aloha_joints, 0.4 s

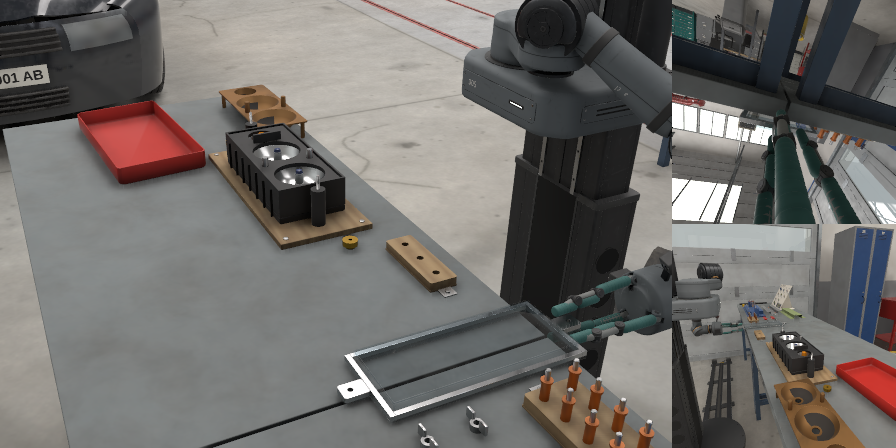R joints -65 -55 113 62 -97 113 -102, 268 411 6, 100 0 0, 0 51 -86, 39. Torso joints 861. Base. Camera 946 1074 667, -37 -80 -48, -91 42 0
[-1.129, -0.966, 1.964, 1.075, -1.699, 1.978, -1.776, 0.30, 0.861, 0.000, 0.000, 0.000]

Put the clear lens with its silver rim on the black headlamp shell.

[-1.126, -0.968, 1.964, 1.078, -1.699, 1.976, -1.773, 0.00, 0.861, 0.000, 0.000, 0.000]
